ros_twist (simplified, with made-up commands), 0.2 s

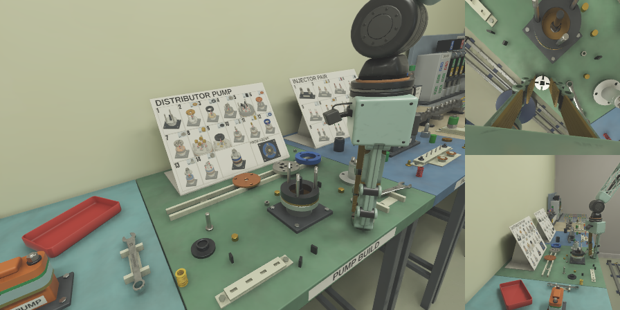R 509 -373 37, 0 0 -100, -22 -98 0, 41. Base. Camera 695 54 344, 17 -91 -37, -99 -15 -9

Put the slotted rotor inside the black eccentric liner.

twist: {linear: {x: 0.000, y: 0.000, z: 0.024}, angular: {x: 0.00, y: 0.00, z: 0.00}}
gripper: {position: 0.037}
cmd_vel: {linear: {x: 0.000, y: 0.000}, angular: {z: 0.00}}
